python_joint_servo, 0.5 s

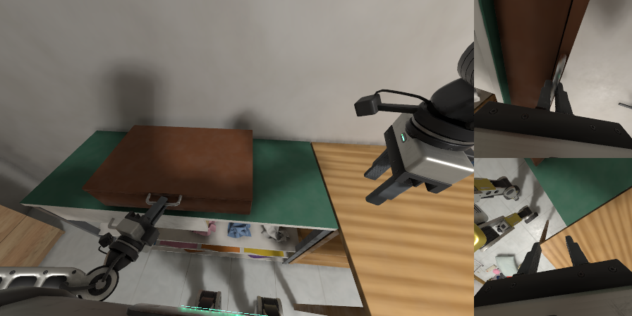R joints 104 68 -87 135 -75 97 -1, 300 -235 315, 0 0 -100, 93 -36 0, 49. L joints 14 73 -91 122 -81 -66 41, 321 251 116, 96 -21 -16, 17 0 99, 10. Torso joints 457. Base. Head 5 48. Camera 119 7 568, 67 6 -74, 9 -100 0
right.servo_j([1.807, 1.192, -1.518, 2.357, -1.311, 1.700, -0.021])
right.gripper.move(0.049)
left.servo_j([0.249, 1.274, -1.594, 2.138, -1.406, -1.160, 0.718])
left.gripper.move(0.010)
torso.move(0.457)
base.move(0.000, 0.000, 0.000)
head.move(0.086, 0.838)

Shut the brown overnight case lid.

right.servo_j([1.807, 1.189, -1.518, 2.356, -1.311, 1.700, -0.021])
left.servo_j([0.247, 1.268, -1.592, 2.132, -1.394, -1.161, 0.718])
left.gripper.move(0.007)
